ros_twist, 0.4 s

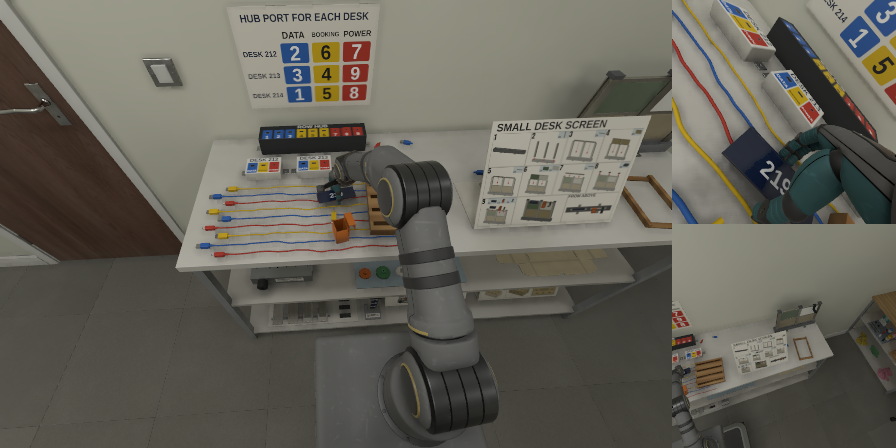R 624 116 21, -7 -1 -100, 98 18 -7, 56, tips 13 5 105, 18 75 106, 4 72 105. Base. Camera 13 155 694, 59 -4 -81, -6 -100 0

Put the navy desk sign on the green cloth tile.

twist: {linear: {x: 0.000, y: 0.000, z: 0.000}, angular: {x: 0.00, y: 0.00, z: 0.00}}
gripper: {position: 0.046}
thumb: {thumb_x: 0.000, thumb_y: 0.008, thumb_z: 0.000}
index: {index_x: 0.000, index_y: -0.003, index_z: 0.000}
middle: {middle_x: 0.000, middle_y: -0.014, middle_z: 0.000}
cmd_vel: {linear: {x: 0.000, y: 0.000}, angular: {z: 0.000}}
